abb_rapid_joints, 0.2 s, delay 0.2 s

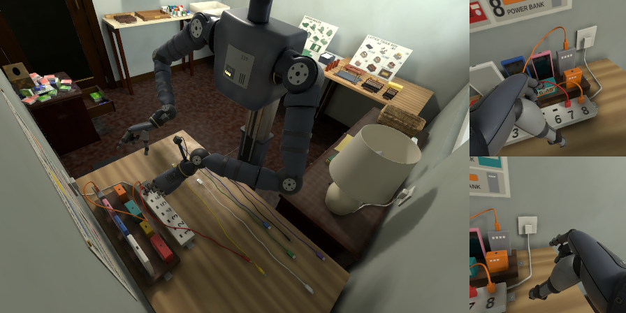R joints 13 55 -65 116 -39 -62 137, 468 -224 142, 58 31 -75, 75 -56 35, 65, tips 17 -7 124, 15 102 125, 6 44 74, -10 40 66, -21 39 59. L joints 27 28 -66 104 2 -52 86, 484 -11 122, 9 -47 -88, -100 -3 -9, 70, tips 15 12 123, 15 -104 124, 6 -43 74, -10 -40 66, -22 -39 60. Torso joints 886. Base. Camera 708 497 856, -56 -42 -72, -69 71 12
T_ROB_R: MoveAbsJ [12.6,54.8,-65.2,116.4,-39.0,-62.3,136.7], vmax, fine, tool0;
T_ROB_R: g_MoveTo 64.8;
T_ROB_R: Set_thumb [17.1,-6.7,124.3];
T_ROB_R: Set_index [15.2,102.1,124.8];
T_ROB_R: Set_middle [6.4,43.9,74.2];
T_ROB_R: Set_ring [-9.9,40.1,66.2];
T_ROB_R: Set_little [-21.1,39.4,59.5];
T_ROB_L: MoveAbsJ [27.2,27.8,-65.8,104.0,1.9,-52.2,85.5], vmax, fine, tool0;
T_ROB_L: g_MoveTo 70.2;
T_ROB_L: Set_thumb [14.7,11.8,123.1];
T_ROB_L: Set_index [14.8,-103.6,124.4];
T_ROB_L: Set_middle [5.9,-43.2,74.2];
T_ROB_L: Set_ring [-10.1,-40.1,66.0];
T_ROB_L: Set_little [-21.7,-39.2,59.9];
Set_torso [886.1];
Set_base [0.0,0.0,0.0];

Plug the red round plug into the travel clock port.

T_ROB_R: g_MoveTo 72.2;
T_ROB_R: Set_thumb [15.1,-12.7,123.3];
T_ROB_R: Set_index [15.5,106.0,123.8];
T_ROB_R: Set_middle [6.4,44.0,74.3];
T_ROB_R: Set_ring [-9.9,40.0,65.9];
T_ROB_R: Set_little [-20.9,39.5,59.5];
T_ROB_L: g_MoveTo 70.3;
T_ROB_L: Set_thumb [14.7,12.2,123.4];
T_ROB_L: Set_index [14.6,-105.5,124.3];
T_ROB_L: Set_middle [5.9,-43.2,74.3];
T_ROB_L: Set_ring [-10.2,-40.0,65.2];
T_ROB_L: Set_little [-21.5,-39.2,60.0];
